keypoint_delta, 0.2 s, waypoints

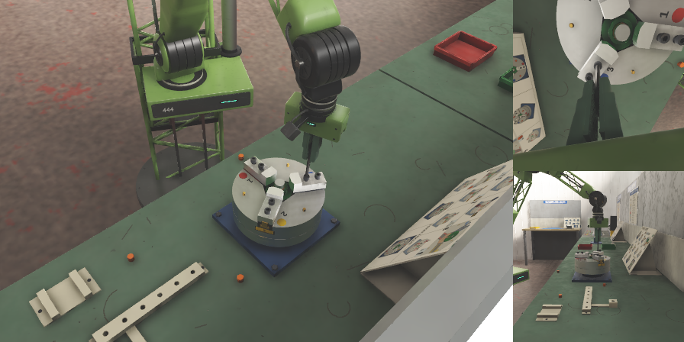R 126 649 664, 0 100 1, -89 0 46, 5. Base. Camera 838, 2 72 70, 100 -2 0

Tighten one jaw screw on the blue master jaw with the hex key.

R502500501491500495509500501 B500500500
